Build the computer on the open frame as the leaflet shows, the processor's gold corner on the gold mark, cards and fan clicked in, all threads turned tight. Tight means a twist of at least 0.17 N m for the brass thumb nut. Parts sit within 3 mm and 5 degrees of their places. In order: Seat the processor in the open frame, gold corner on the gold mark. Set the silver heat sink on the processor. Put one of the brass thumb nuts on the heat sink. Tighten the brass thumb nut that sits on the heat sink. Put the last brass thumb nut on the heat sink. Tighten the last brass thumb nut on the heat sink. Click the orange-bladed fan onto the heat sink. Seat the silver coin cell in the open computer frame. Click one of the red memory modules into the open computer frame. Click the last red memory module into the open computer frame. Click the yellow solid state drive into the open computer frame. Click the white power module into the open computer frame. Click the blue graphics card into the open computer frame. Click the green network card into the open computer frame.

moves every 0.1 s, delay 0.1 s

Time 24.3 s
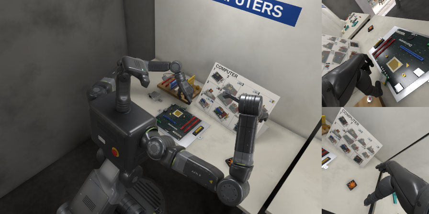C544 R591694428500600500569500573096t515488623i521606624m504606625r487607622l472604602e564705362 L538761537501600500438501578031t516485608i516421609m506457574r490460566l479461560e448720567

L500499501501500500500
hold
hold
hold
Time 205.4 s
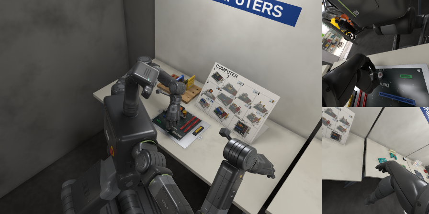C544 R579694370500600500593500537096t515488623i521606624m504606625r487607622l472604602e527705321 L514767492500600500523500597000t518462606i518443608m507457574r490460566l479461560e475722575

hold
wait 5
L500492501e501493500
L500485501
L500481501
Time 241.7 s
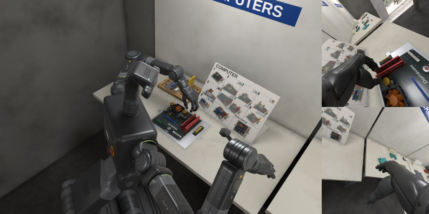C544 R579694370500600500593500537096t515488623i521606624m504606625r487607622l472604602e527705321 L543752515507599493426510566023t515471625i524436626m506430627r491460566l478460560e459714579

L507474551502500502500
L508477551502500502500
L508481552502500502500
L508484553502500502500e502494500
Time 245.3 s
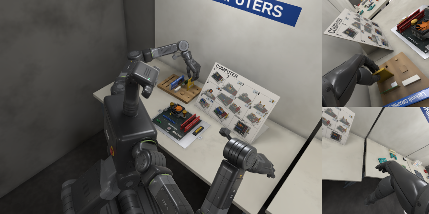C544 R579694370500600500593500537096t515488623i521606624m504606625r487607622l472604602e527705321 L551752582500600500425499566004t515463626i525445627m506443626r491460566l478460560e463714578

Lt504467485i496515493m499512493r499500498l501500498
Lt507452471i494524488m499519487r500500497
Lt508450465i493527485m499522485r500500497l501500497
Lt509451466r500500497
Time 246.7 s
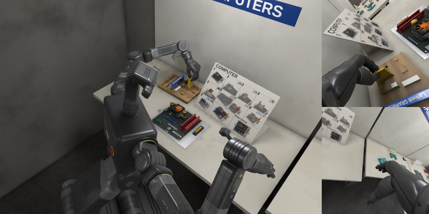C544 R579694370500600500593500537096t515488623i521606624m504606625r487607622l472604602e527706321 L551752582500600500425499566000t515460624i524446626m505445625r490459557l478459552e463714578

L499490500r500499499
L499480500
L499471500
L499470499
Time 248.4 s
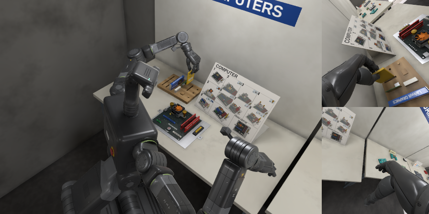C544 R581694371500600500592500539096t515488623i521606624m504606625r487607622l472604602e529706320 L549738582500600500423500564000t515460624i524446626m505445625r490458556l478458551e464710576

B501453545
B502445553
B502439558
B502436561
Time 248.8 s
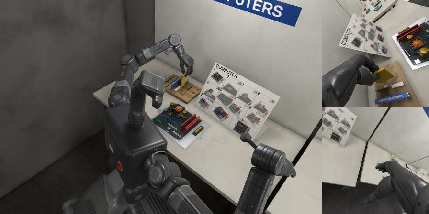C544 R598694368500600500586500551096t515488623i521606624m504606625r487607622l472604602e550706313 L538737573500600501415499553000t515460624i524446626m505445625r490458556l478458551e455709559

B502437562
B503439560
B502444554
L500500501 B501452547
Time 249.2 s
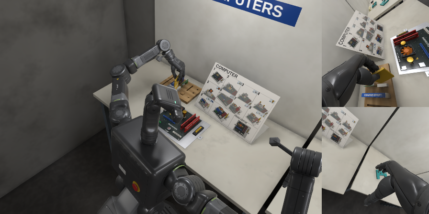C544 R620694370500600500576500566096t515488623i521606624m504606625r487607622l472604602e583705307 L525737561500600500407499537000t515460624i524446626m505445625r490458556l478458551e445710533

B501462537
B501473526
B500486514
hold
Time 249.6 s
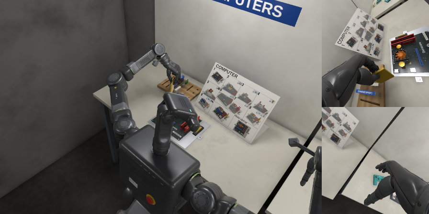C544 R633695373500600500569500573096t515488623i521606624m504606625r487607622l472604602e605705307 L519737554499600500404499528000t515460624i524446626m505445625r490458556l478458551e442710515

hold
hold
hold
hold
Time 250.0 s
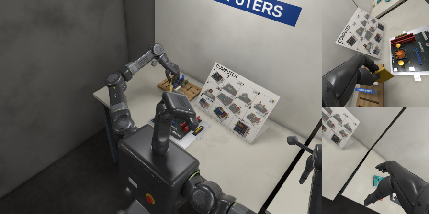C544 R632694374500600500568500573096t515488623i521606624m504606625r487607622l472604602e606705307 L518737555500600500404500528000t515460624i524446626m505445625r490458556l478458551e442710515

hold
hold
Lt508452468i492528484r500499499
L499499500500500499500
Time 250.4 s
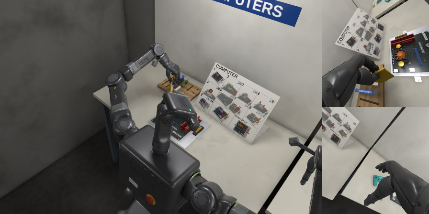C544 R633694374500600500569500573096t515488623i521606624m504606625r487607622l472604602e606706307 L518737554499600500404499528000t515460624i524446626m505445625r490458556l478458551e442710514

hold
L500498498500498500500
L504496490500492501500
L509494482500484500500
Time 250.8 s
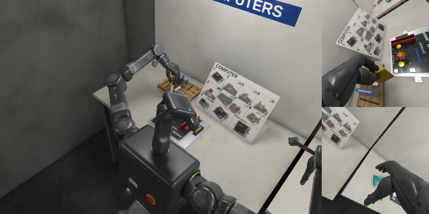C544 R632694374500600500569500573096t515488623i521606624m504606625r487607622l472604602e606706307 L519737554500600500403500526000t514460624i525446626m505445625r490457556l478458551e441710514

L512492477500479499500
L512492476500476499500
L512492476500475499500
L512493477499475499500
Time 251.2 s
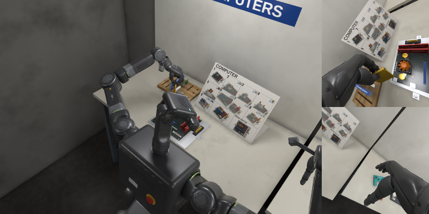C544 R632694374500600500568500573096t515488623i521606624m504606625r487607622l472604602e606705307 L524734545500600500400500496000t514460624i525446626m505445625r490457556l478458551e435709512

L512494479499475499500
L512495479499475499500
L511495479500475499500e502491500
L510495480500475499500
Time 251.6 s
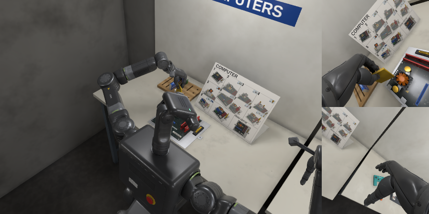C544 R632694374500600500568500573096t515488623i521606624m504606625r487607622l472604602e606705307 L529732536501600500408501461000t514460624i525446626m505445625r490457556l478458551e433708512

L510496481500475499500
L511497481499475499500
L510497481499475500500
L510497480500474500500
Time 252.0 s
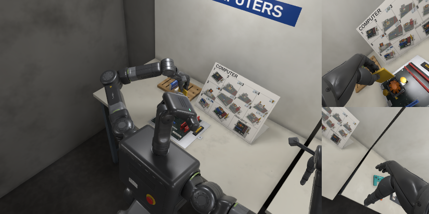C544 R632694374500600500569500573096t515488623i521606624m504606625r487607622l472604602e606706307 L533731528502600501427502432000t514460624i525446626m505445625r490457556l478458551e436704513

L510497481500474499500
L510498482500475499500
L510499481500475500500e534486503
L510500481500475500500e537485501
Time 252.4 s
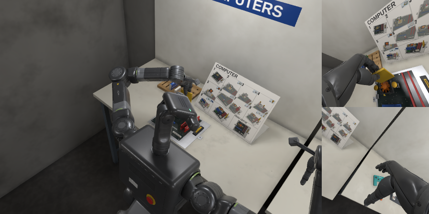C544 R633694374500600500569500573096t515488623i521606624m504606625r487607622l472604602e606706307 L538731520503600502456503410000t514460624i525446626m505445625r490457556l478458551e448701515

L511500481500475500500e539483499
Re502501501 L510501481500475500500e538478495
L510501481501475500500t509452468i492529483m499523485e537472491
L510501481501475499500e537469487
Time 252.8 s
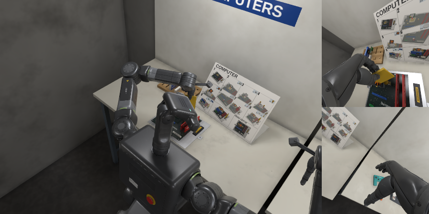C544 R633694374500600500568500573096t515488623i521606624m504606625r487607622l472604602e606706307 L542731512502600503490503401000t514460624i525446626m505445625r490457556l478458551e463694514

L510504481500475499500e537473485
L510505480500475500500e538472481
L510505480500475500500e538475479
L511505480501475500500e537477477
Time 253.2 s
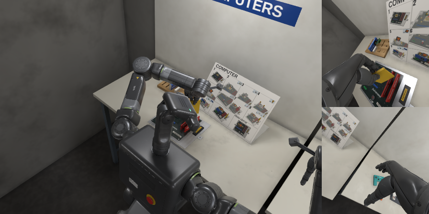C544 R633694373500600500569500573096t515488623i521606624m504606625r487607622l472604602e606706307 L547733504501600505525504403000t514460624i524446626m506445625r490457556l478458551e478682508

L511507480501475500500e537479474
L511508479501475500500e536480471
L511509478500476499500e534483470
L511510479500478500500e533488471
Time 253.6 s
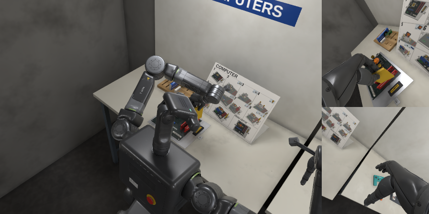C544 R633694374500600500568500573096t515488623i521606624m504606625r487607622l472604602e606706308 L552737496499600506557506418000t514460624i524446626m506445625r490457556l478458551e494673498

L508513485500482500500e527494477
L504513491500488500500e518500487
L500509496
L499503499
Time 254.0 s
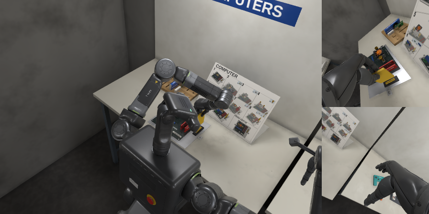C544 R633694373500600500568500573096t515488623i521606624m504606625r487607622l472604602e606705307 L556742490497600506574506433000t514460624i524446626m506445625r490457556l478458551e504670489

L498500500500500499500
hold
L499498500
hold
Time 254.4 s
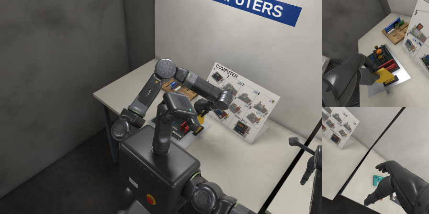C544 R633694374500600500568500573096t515488623i521606624m504606625r487607622l472604602e606705307 L556742490498600506575505434000t514460624i524446626m506445625r490457556l478458551e505670489

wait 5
L499500500
L498502500500499500500
L498505500
L498505500
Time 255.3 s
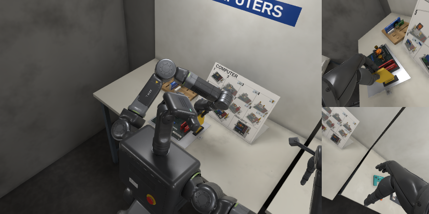C544 R633694374500600500569500573096t515488623i521606624m504606625r487607622l472604602e606705307 L555743490498600506575505434000t514460624i524446626m506445625r490457556l478458551e505670489

L498505500500499501500
L498505500
L499505500
L499505500
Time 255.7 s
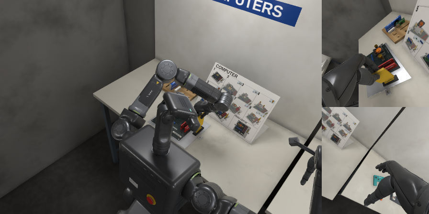C544 R633694374500600500568500573096t515488623i521606624m504606625r487607622l472604602e606705307 L555746490497600506576506435000t514460624i524446626m506445625r490457556l478458551e506672489

L498504500
L498503500
L498502500
L499502500
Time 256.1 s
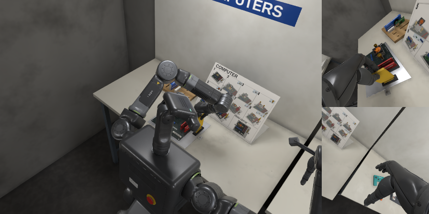C544 R633694374500600500568500573096t515488623i521606624m504606625r487607622l472604602e606705307 L555748490497600506576506435000t514460624i524446626m506445625r490457556l478458551e506673490

L499502500
L499502500
L498502500
L498502500
